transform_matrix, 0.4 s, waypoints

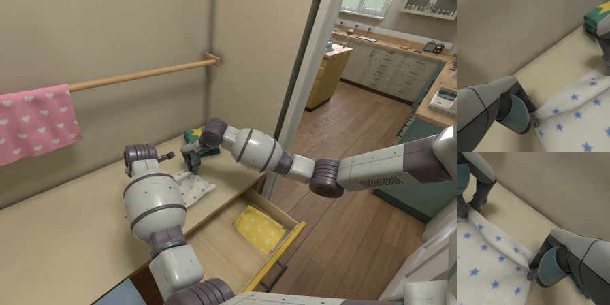R 774 -98 831, -13 0 -99, 99 2 -13, 0, tips 21 45 154, 25 64 155, 9 56 78. L 810 126 834, -14 1 -99, -99 9 14, 0, tips 21 -47 154, 29 -61 154, 10 -59 154. Base. Camera 226 414 1526, 46 -64 -61, -75 -65 12
right matrix: -0.015 0.991 -0.132 0.774 1.000 0.015 0.002 -0.098 0.004 -0.132 -0.991 0.831; gripper: 0.000; thumb: 0.021 0.045 0.154; index: 0.025 0.064 0.155; middle: 0.009 0.056 0.078
left matrix: -0.091 -0.986 -0.139 0.810 -0.996 0.091 0.008 0.126 0.005 0.139 -0.990 0.834; gripper: 0.000; thumb: 0.021 -0.047 0.154; index: 0.029 -0.061 0.154; middle: 0.010 -0.059 0.154
base: 0.000 0.000 0.000

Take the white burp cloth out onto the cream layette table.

right matrix: -0.017 0.991 -0.132 0.776 1.000 0.017 0.002 -0.098 0.004 -0.132 -0.991 0.829; thumb: 0.027 0.086 0.135; index: 0.033 0.025 0.134
left matrix: -0.092 -0.986 -0.140 0.813 -0.996 0.091 0.008 0.125 0.005 0.141 -0.990 0.832; thumb: 0.026 -0.087 0.135; index: 0.028 -0.035 0.142; middle: 0.007 -0.048 0.147
